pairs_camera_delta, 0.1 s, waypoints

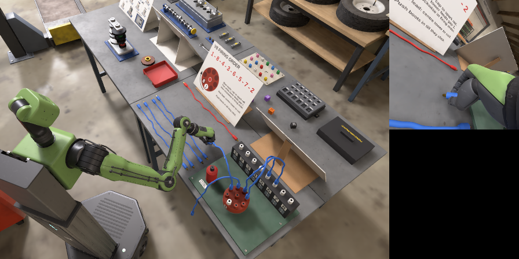R 78 68 1507, 21 69 69, 96 -27 -3, 3, tips 15 33 124, 16 57 125, 6 44 68, -10 40 60. Base. Camera 2113, 0 -58 -81

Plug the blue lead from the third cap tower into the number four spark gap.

position x=+0 y=-9 z=-12 rotation rx=-0.1 ry=+0.6 rz=+0.1 grip=-3 thumb thumb_x=+6 thumb_y=+39 thumb_z=-21 index index_x=+8 index_y=-38 index_z=-24 middle middle_x=+0 middle_y=+0 middle_z=-3 ring ring_x=+0 ring_y=+1 ring_z=-3 | base forward=+0 left=+0 turn_left=+0.0
